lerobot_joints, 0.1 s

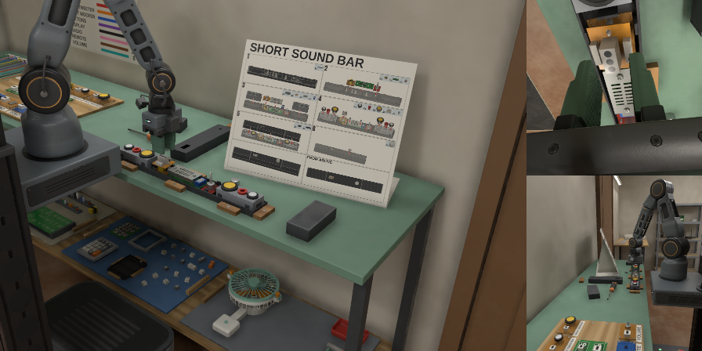R joints 37 13 144 0 24 -128, 276 -162 82, -1 0 -100, 100 2 -1, 28. Torso joints 483. Base. Camera -635 -1152 695, 72 52 -46, 60 -80 4
{"j1.pos": 37.0, "j2.pos": 12.7, "j3.pos": 143.8, "j4.pos": 0.1, "j5.pos": 23.9, "j6.pos": -128.1, "grip.pos": 29, "t1.pos": 483.2, "forward.pos": 0.0, "left.pos": 0.0, "turn_left.pos": 0.0}

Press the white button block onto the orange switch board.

{"j1.pos": 36.8, "j2.pos": 14.1, "j3.pos": 143.9, "j4.pos": 0.2, "j5.pos": 22.4, "j6.pos": -128.0, "grip.pos": 29, "t1.pos": 483.1, "forward.pos": 0.1, "left.pos": 0.0, "turn_left.pos": 0.0}
